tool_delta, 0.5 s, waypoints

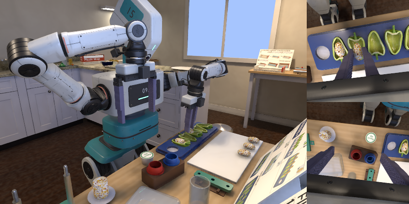R -54 235 638, 0 100 0, 67 0 74, 128. L 161 394 865, -9 99 8, 65 0 76, 24. Base. Camera 466, 0 29 96, 100 1 0

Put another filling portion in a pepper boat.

R500500500 L498499527500500499498 B500500500
